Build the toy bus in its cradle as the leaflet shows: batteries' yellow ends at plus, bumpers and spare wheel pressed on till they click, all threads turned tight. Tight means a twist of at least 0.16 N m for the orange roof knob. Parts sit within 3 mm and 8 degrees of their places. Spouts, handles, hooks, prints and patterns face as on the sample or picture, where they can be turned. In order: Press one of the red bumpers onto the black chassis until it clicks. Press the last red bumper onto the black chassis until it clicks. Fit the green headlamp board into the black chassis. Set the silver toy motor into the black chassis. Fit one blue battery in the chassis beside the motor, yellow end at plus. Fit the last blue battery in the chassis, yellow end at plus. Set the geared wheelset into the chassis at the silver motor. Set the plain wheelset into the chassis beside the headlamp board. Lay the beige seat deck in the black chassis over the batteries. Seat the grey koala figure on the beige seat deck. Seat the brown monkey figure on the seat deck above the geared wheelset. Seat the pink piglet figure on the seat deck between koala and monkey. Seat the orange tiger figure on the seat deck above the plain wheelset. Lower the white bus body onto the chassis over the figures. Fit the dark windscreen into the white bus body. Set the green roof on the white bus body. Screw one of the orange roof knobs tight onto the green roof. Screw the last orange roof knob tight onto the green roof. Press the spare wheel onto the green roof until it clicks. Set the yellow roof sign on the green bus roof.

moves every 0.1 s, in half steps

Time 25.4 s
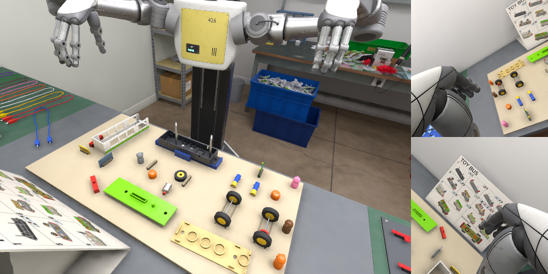C537 R425546399500600500471500404104t509490633i525612635m507613635r489613631e372524480 L573537390500600500529500596104t509510633i525388635m506387635r489387631e643523465

R498498504 L500498504
R498498502 L500498504 B502503498
B507511495
B514522489
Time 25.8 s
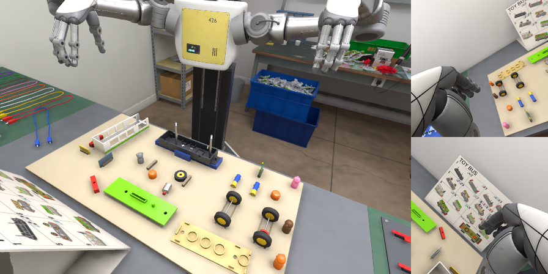C537 R425546398500600500470500405104t509490633i525612635m507613635r489613631e373524479 L573536387500600500530500595104t509510633i525388635m506387635r489387631e644523463

B521532484
B527541480
B531547477
B534551475
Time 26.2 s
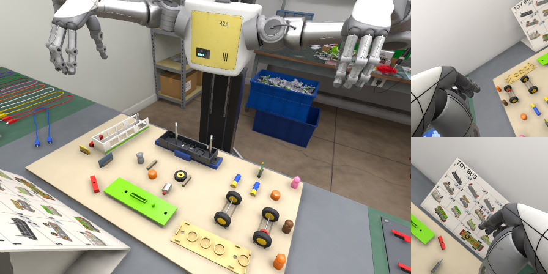C537 R430546385500600500464500407104t509490633i525612635m507613635r489613631e382524471 L577537365500600500536500593104t509510633i525388635m506387635r489387631e652523439

B535552474
B534551474
B532548476
B528542479
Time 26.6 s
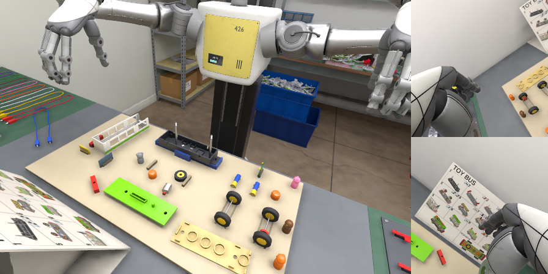C537 R435546371500600500457500410104t509490633i525612635m507613635r489613631e393524461 L580537340500600500543500590104t509510633i525388635m506387635r489387631e660523408

B523535482
B516525487
B509515493
hold
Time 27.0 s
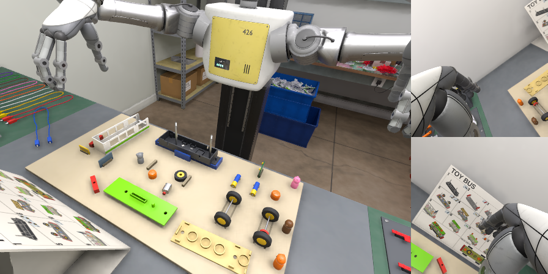C537 R437546365500600500454500411104t509490633i525612635m507613635r489613631e398524455 L580537329500600500546500589104t509510633i525388635m506387635r489387631e663523391

hold
hold
hold
hold
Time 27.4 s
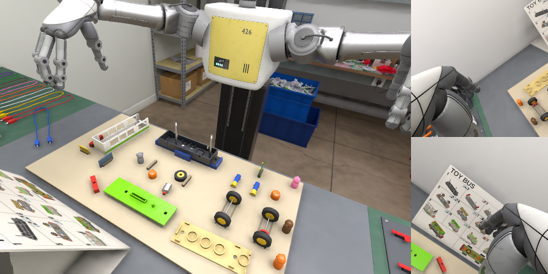C537 R436546366500600500454500411104t509490633i525612635m507613635r489613631e399524455 L580537330500600500546500589104t509510633i525388635m506387635r489387631e663523391

hold
hold
hold
hold
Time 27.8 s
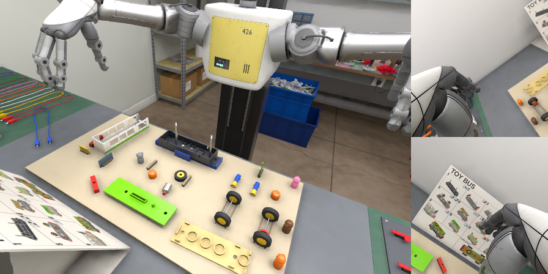C537 R436546366500600500454500411104t509490633i525612635m507613635r489613631e399524455 L580537329500600500546500589104t509510633i525388635m506387635r489387631e663523391

hold
hold
L498498500498502500500
L492496497494506500500
L486494493488510501500e498506494
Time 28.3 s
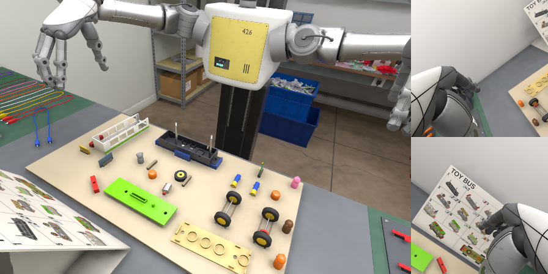C537 R436546365500600500454500411104t509490633i525612635m507613635r489613631e399524455 L579537328500600498548502588104t509510633i525388635m506387635r489387631e663524390

L477494487482514503500e496500496
L471490484476518503500e496504494
L465488480472522502500e496506492
L458484477464528498500e493504490
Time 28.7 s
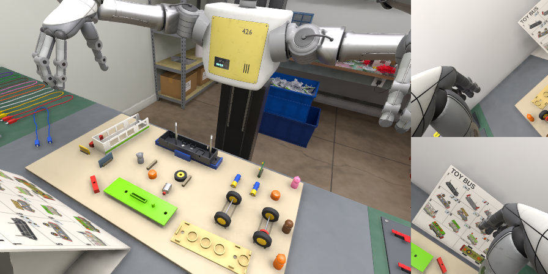C537 R436546365500600500454500411104t509490633i525612635m507613635r489613631e399524455 L574535324498599485557514581104t509510633i525388635m506387635r489387631e663524390

L454482473458534495500e495508490
L452478471449542491500e496506492
L450474471439548484500e493508490
L448470471426552475500e493506490
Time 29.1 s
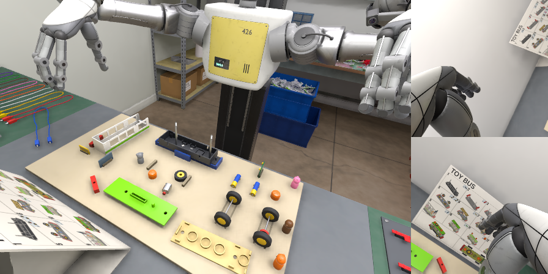C537 R436546365500600500454500411104t509490633i525612635m507613635r489613631e399524455 L563530315495586449581534548104t509510633i525388635m506387635r489387631e662524389

L448468477418554467500e494502492
L449470485413556459500e496500494
L449472493407556452500e496498494
L454480499402552446500e498496496
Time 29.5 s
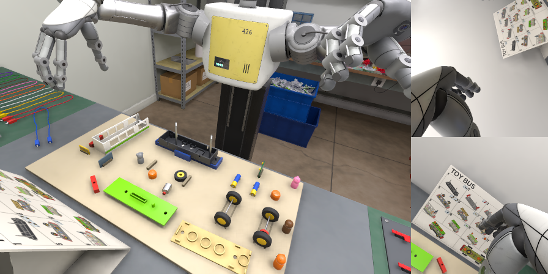C537 R436546365500600500454500411104t509490633i525612635m507613635r489613631e399523455 L551522309485541410598518492104t509510633i525388635m506387635r489387631e661523388

L460488506402550442500e498494498
L465496516400548438500e496494498
L466508528396548438500e498492500
L463524544396552436500e500490502
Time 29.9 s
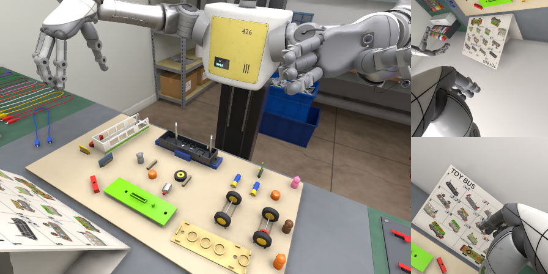C537 R436546365500600500454500411104t509490633i525612635m507613635r489613631e399524455 L543519311461490408587464467104t509510633i525388635m506387635r489387631e661521389

L456538569392562435500
L441540608388574441500
L425534645399580452500
L424532665415578461500
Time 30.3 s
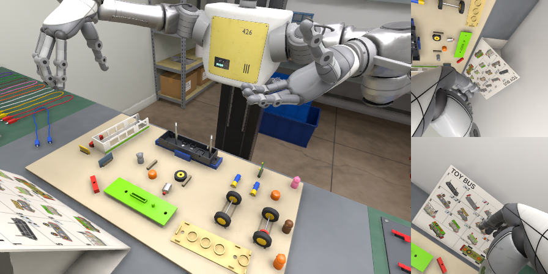C537 R437546365500600500454500411104t509490633i525612635m507613635r489613631e399524455 L527526336412462472541409492104t509510633i525388635m506387635r489387631e660518388

L436538666424576463500e466484466
L455554653428574462500e462480464
L478570634429570458500e460472466
L501582610431566456500e460468470
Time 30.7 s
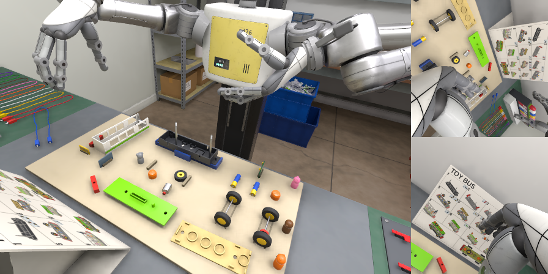C537 R436546365500600500454500411104t509490633i525612635m507613635r489613631e399524455 L517537368406486531522405524104t509510633i525388635m506387635r489387631e653514382

L519588581431560454500e460466474
L533590552433554454500e461464478
L544584525433550454500e463460482
L548572501433546456500e467456488
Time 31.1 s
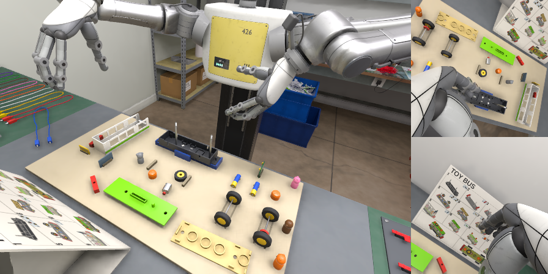C537 R436546365500600500454500411104t509490633i525612635m507613635r489613631e399523455 L525561385435545562511426566104t509510633i525388635m506387635r489387631e647506379

L551558479433542460500e468458494
L550542463434540464500e474460500
L545526453434540468500e480462501
L539512449438538472500e482466503
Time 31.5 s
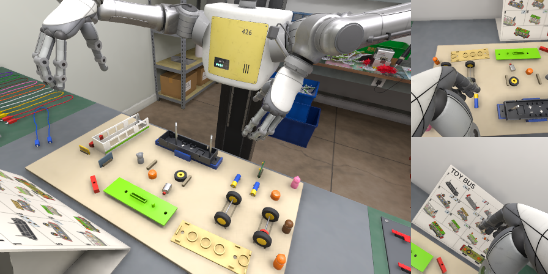C537 R436546365500600500454500411104t509490633i525612635m507613635r489613631e399524455 L536572378466581547519456588104t509510633i525388635m506387635r489387631e643498379

L533502450446534475500e486470505
L527496454453530479500e488474507
L521492459459526483500e490478507
L518490465465520484500e492482504
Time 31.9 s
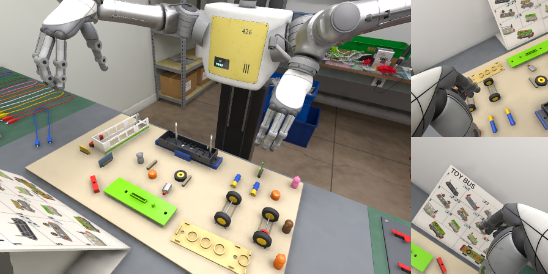C537 R436546365500600500454500411104t509490633i525612635m507613635r489613631e399524455 L544574366490598518537487592104t509510633i525388635m506387635r489387631e642493381

L514488473473514486500e492486502
L509490481481510491500e492490500
L503494490490506495500
L502496498
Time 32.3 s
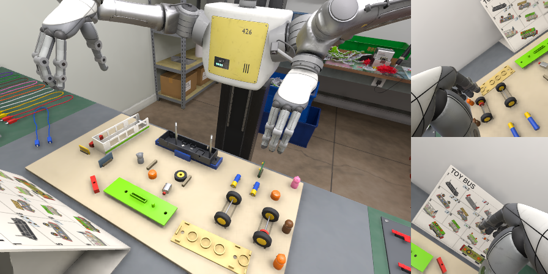C537 R436546365500600500454500411104t509490633i525612635m507613635r489613631e399523455 L547572359500600501546500589104t509510633i525388635m506387635r489387631e641491382

hold
hold
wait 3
L500496504
hold
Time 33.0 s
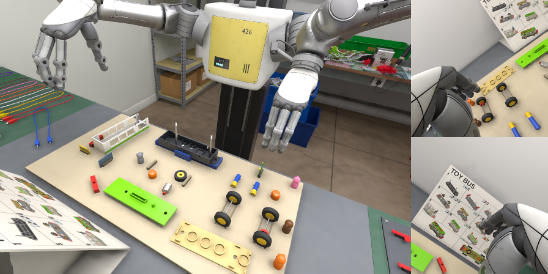C537 R436546365500600500454500411104t509490633i525612635m507613635r489613631e399523455 L548572359500600500546500589104t509510633i525388635m506387635r489387631e641491382

L500498504
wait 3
Ri498500500m499486499r500495501
Ri495500500m498458489r499471498
Ri493500500m499441463r499437474
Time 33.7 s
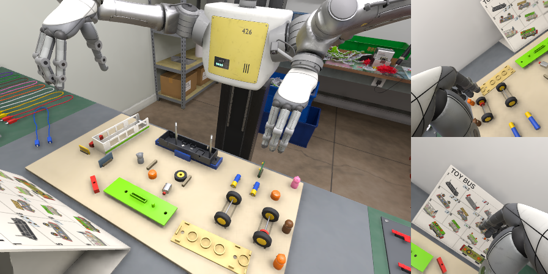C537 R436546365500600500454500411102t509490633i524612635m506603635r489609632e399523455 L548572359500600501546500589104t509510633i525388635m506387635r489387631e641491382

Ri494500499m501453449r500439447
Rm502478459r506466449
Rm501495481r503493468
Rm501499495r500501489
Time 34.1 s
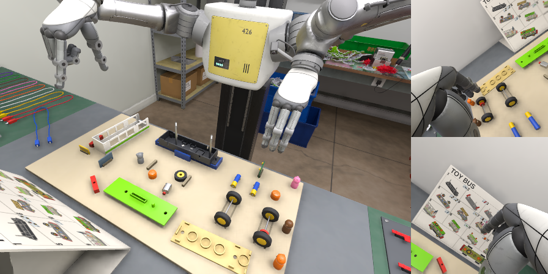C537 R436546365500600500454500411071t509490633i517608636m507547582r490543577e399523455 L548572359500600501546500589104t509510633i525388635m506387635r489387631e641491382

Rr499500495
R500504502500506500500t501505501i499500500m500500499
R498522498500522500500t501508501i499497500
R496542492500544500500t502510501i500494500r500500499
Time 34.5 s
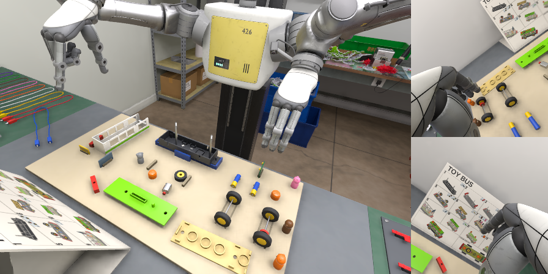C537 R436548365500600500448500415066t509495634i516606636m507547580r489543572e399524454 L547572359500600500546500589104t509510633i525388635m506387635r489387631e641491382

R493564488500564500500t501510500i500491500
R495578486500578502500t501509500i500491500e535492448
R493586484500586502500t500504500i500498500e546470441
R491586485500588502500t500514500i501487500m500500498r500500498e556468434
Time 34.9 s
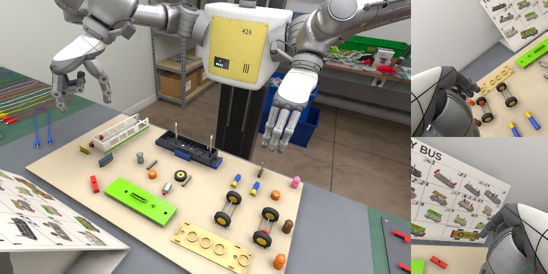C537 R435565362501600500411501455050t511505634i516596636m507547580r489543571e406522444 L547572359500600500546500589104t509510633i525388635m506387635r489387631e641491382

R491588485500590502500t500500499i500501499m500501500r501500500e564478430
R489588485500590502500t500501499i500499499m500500501e572490425
R489588485500590502500i500502499m500500501r500500501e576504427
R489588485500588500500e580514429
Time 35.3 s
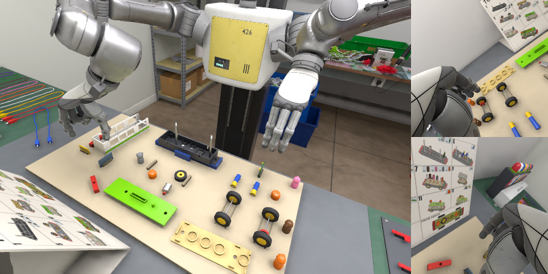C537 R433585358500600501402500521046t512509634i516593635m507547580r490543571e421519429 L548572359500600500546500589104t509510633i525388635m506387635r489387631e641491383

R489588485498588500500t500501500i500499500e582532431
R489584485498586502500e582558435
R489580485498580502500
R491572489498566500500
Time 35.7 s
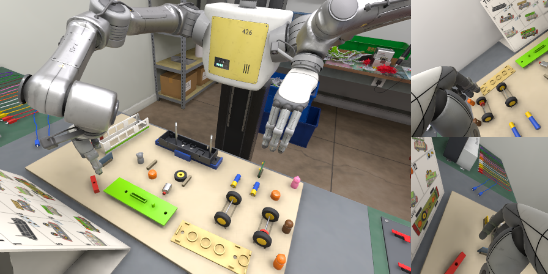C537 R431603353500600501435499576044t512509634i516592635m507547580r489543571e437531415 L548572359500600500546500589104t509510633i525388635m506387635r489387631e641491383

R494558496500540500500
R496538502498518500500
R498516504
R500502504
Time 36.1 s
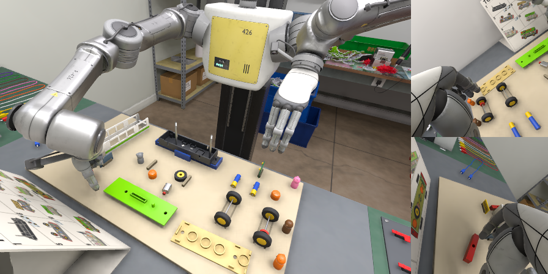C537 R430613352500600500451500587044t512509634i516592635m507547580r489543571e443541412 L548572359500600501546500589104t509510633i525388635m506387635r489387631e642491383

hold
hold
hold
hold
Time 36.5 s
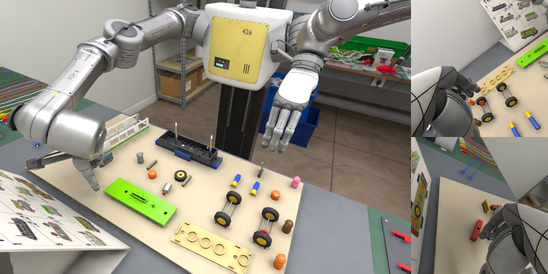C537 R430613352500600500451500587044t512509634i516592635m507547580r489543571e443541412 L548572359500600501546500589104t509510633i525388635m506387635r489387631e642491383

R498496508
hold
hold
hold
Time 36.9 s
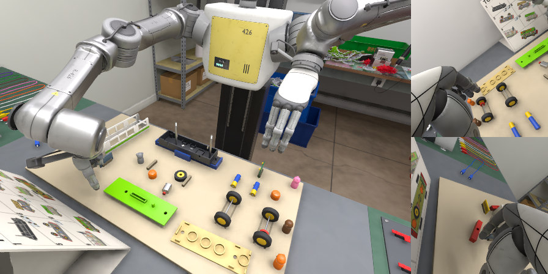C537 R430612353500600500451500587044t512509634i516592635m507547580r489543571e442540413 L548572359500600501546500589104t509510633i525388635m506387635r489387631e642491383

R485494521
R471488542502502500500
R458484559502502498500
R454486565502502498500
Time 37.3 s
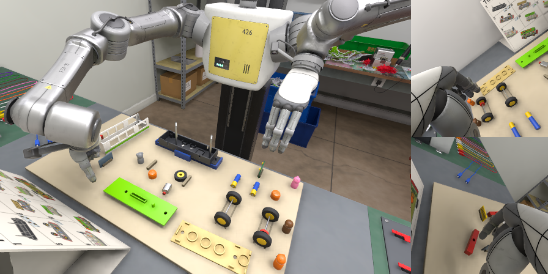C537 R424611360500600501451500587044t512509634i516592635m507547580r489543571e432536418 L548572359500600501546500589104t509510633i525388635m506387635r489387631e642491383

R463502550
R480516529502502498500
R493514512
hold
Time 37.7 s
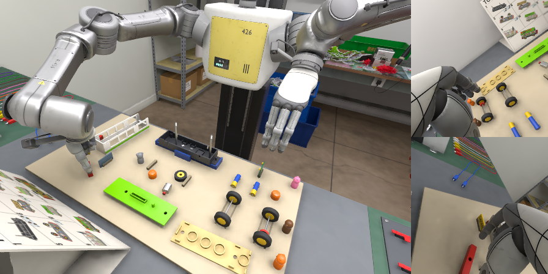C537 R419613367501600501452499588044t512509634i516592635m507547580r489543571e424536424 L548572359500600501546500589104t509510633i525388635m506387635r489387631e642491383

hold
hold
R500512504498500498500
R500526504
